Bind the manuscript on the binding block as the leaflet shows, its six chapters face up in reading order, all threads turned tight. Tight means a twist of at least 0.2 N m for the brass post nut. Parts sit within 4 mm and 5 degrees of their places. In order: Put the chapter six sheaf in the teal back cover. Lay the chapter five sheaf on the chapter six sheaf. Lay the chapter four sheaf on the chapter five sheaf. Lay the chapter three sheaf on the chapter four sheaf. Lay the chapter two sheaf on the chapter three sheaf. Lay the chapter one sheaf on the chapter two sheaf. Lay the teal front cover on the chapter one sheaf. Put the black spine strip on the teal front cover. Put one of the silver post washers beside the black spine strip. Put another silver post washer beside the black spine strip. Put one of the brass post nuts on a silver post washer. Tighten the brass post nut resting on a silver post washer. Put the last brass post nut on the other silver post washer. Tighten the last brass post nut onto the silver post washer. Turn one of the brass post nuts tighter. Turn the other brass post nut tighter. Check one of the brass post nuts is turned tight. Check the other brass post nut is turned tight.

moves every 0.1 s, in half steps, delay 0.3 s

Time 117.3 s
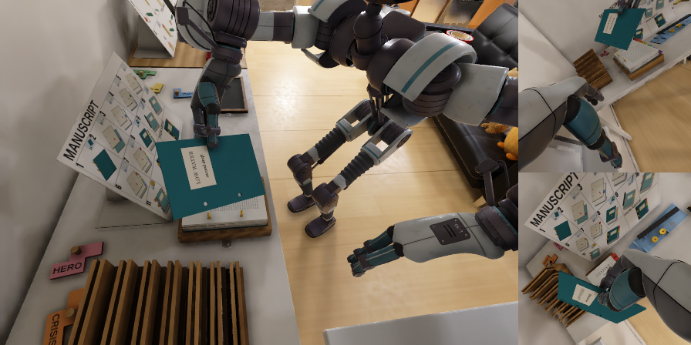C550 R482593348516549414457582539000t522547653i530566654m506567654e450586480 L574615295500600500599500512119t522514652i530370654m506370654e710554322

R515538521481520477500
R515538521481520477500
R512538519483518478500
R511538517485516479500
R510544514487512485500
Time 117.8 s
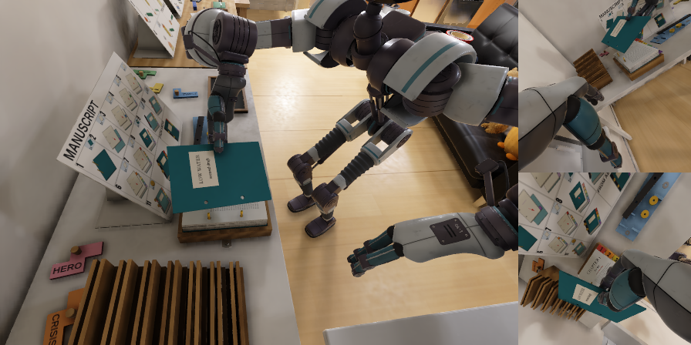C550 R486603353507531405484594529000t522547653i530566654m506567653e452604491 L574615295500600500599500512119t522514652i530370654m506370654e710554322

R507550508491510490500
R504548505
R501540504497502497500
R501522502
R500506500500500500500
